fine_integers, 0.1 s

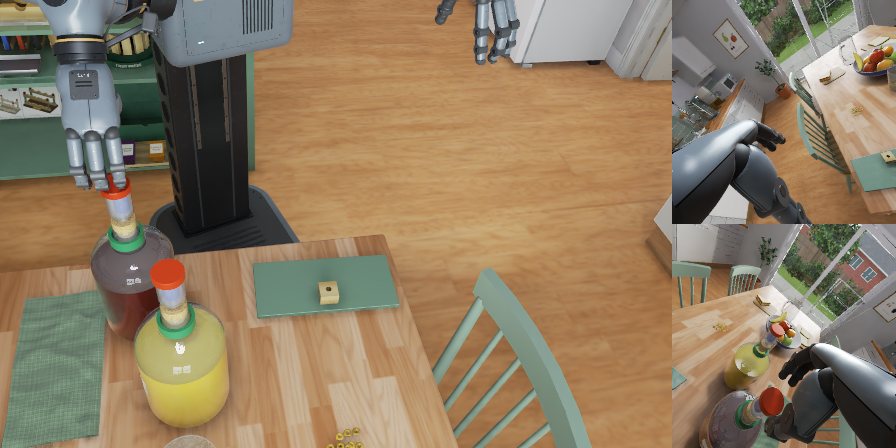R 511 -346 360, -2 -1 -100, 96 -28 -2, 53, tips 17 12 124, 27 82 125, 6 82 125, -16 82 121. L 566 199 473, 0 0 -100, -100 0 0, 96, tips 17 13 122, 29 -106 123, 6 -107 125, -18 -107 121. Camera 1181 -431 939, -55 39 -73, 49 87 9
51123,-34582,35975,-25145,-18762,313,5309,1687,1237,12368,2674,8181,12463,560,8211,12458,-1575,8232,12121,56577,19854,47314,-22215,22207,11,9600,1685,1263,12196,2906,-10597,12349,560,-10690,12459,-1799,-10703,12099

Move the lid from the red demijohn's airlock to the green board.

51738,-34665,34560,-25186,-18654,124,5320,1697,1195,12368,2690,8154,12463,560,8178,12455,-1598,8180,12119,56537,19839,47330,-22212,22216,4,9600,1684,1263,12196,2906,-10597,12349,560,-10689,12459,-1799,-10703,12099
